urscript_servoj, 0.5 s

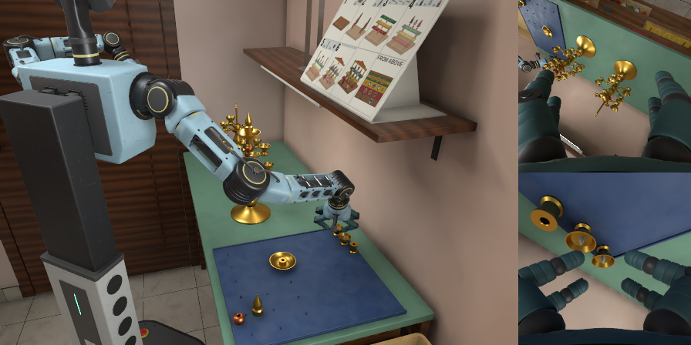R joints -14 49 21 65 70 -59 -139, 373 -614 73, 40 6 -91, -15 99 0, 38, tips 19 -27 112, 19 27 112, -19 27 112, -19 -27 112. L joints 116 66 -111 102 132 -72 -95, 459 198 421, -1 -59 -81, 56 66 -50, 112, tips 19 66 131, 19 -66 131, -19 -66 131, -19 66 131. Torso joints 850. Base. Camera -637 -810 782, 81 38 -45, 42 -91 -1
servoj([-0.2491, 0.8465, 0.3739, 1.1408, 1.2291, -1.0348, -2.4274]) # right
rq_move(167) # right
set_thumb([0.019, -0.027, 0.112]) # right
set_index([0.019, 0.027, 0.112]) # right
set_middle([-0.019, 0.027, 0.112]) # right
set_ring([-0.019, -0.027, 0.112]) # right
servoj([2.0248, 1.1601, -1.9335, 1.7837, 2.3050, -1.2633, -1.6588]) # left
rq_move(0) # left
set_thumb([0.019, 0.066, 0.131]) # left
set_index([0.019, -0.066, 0.131]) # left
set_middle([-0.019, -0.066, 0.131]) # left
set_ring([-0.019, 0.066, 0.131]) # left
set_torso([0.850])
set_base([0.000, 0.000, 0.0000])

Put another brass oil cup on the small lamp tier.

servoj([-0.2597, 0.8458, 0.3771, 1.1579, 1.2242, -1.0339, -2.4146]) # right
rq_move(166) # right
set_thumb([0.019, -0.028, 0.111]) # right
set_index([0.019, 0.028, 0.113]) # right
servoj([2.0229, 1.1649, -1.9341, 1.7786, 2.3063, -1.2675, -1.6674]) # left
set_base([-0.016, -0.036, 0.0894])
